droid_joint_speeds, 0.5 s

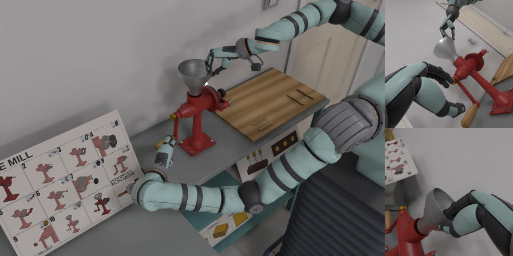R joints 114 8 -82 75 -145 59 -122, 483 272 1155, 31 25 -92, 70 59 40, 0, tips 13 30 104, 20 42 105, 6 40 105. L joints 21 30 60 73 146 -137 -21, 410 489 991, 49 -59 -64, -42 49 -77, 42, tips 13 -12 104, 20 -66 105, 6 -67 105. Torso joints 290. Base. Camera -228 931 1779, 58 -47 -67, -63 -77 0

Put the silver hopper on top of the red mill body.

[-0.01, -0.01, -0.01, 0.00, -0.02, 0.00, 0.02, 1.00, -0.002, 0.000, 0.002, 0.002, 0.003, 0.001, 0.000, 0.000, 0.000, 0.00, 0.00, 0.00, 0.00, 0.00, 0.00, 0.00, 0.48, 0.000, 0.000, 0.000, 0.000, 0.000, 0.000, 0.000, 0.000, 0.000, 0.000, 0.000, 0.000, 0.000]
